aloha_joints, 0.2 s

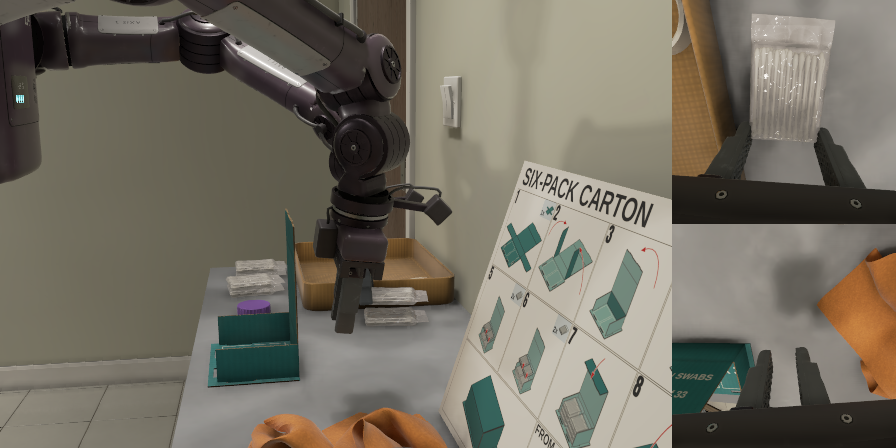R joints 104 39 -122 87 -64 24 -40, 511 -206 109, -13 17 -98, -4 -98 -17, 21. L joints 94 8 -125 60 -57 17 -48, 607 88 49, 7 -2 -100, -26 -96 0, 56. Torso joints 746. Base. Camera 359 -986 373, 18 97 -19, 98 -19 -2
[1.639, 0.144, -2.187, 1.051, -0.998, 0.300, -0.841, 0.51, 1.810, 0.678, -2.129, 1.523, -1.124, 0.412, -0.690, 0.19, 0.746, 0.000, 0.000, 0.000]

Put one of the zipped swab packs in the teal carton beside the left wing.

[1.719, 0.212, -2.143, 1.192, -1.054, 0.279, -0.796, 0.47, 1.810, 0.679, -2.129, 1.525, -1.124, 0.411, -0.690, 0.19, 0.746, 0.000, 0.000, 0.000]
